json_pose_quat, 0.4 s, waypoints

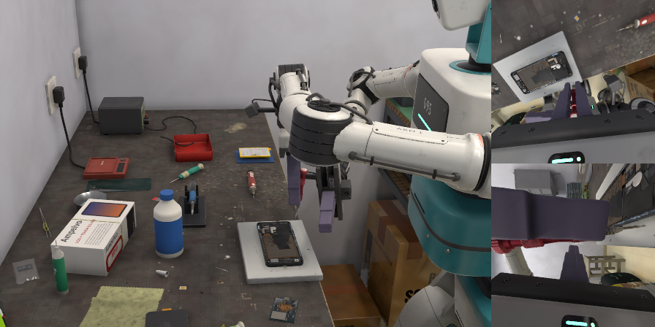R 311 -3 86, 15 99 -6, -16 -3 -99, 0. L 366 -123 84, -7 1 -100, -10 -99 0, 11. Base. Camera 432 973 646, 3 -91 -41, -100 -4 1
{"right": {"position": [0.311, -0.003, 0.086], "rotation": [0.687, -0.718, 0.110, 0.001], "gripper": 0.000}, "left": {"position": [0.366, -0.123, 0.084], "rotation": [0.004, -0.998, 0.050, 0.036], "gripper": 0.011}, "base": [0.000, 0.000, 0.000]}

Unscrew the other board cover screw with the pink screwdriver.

{"left": {"position": [0.408, -0.107, 0.087], "rotation": [0.012, -0.955, 0.294, 0.035], "gripper": 0.000}}
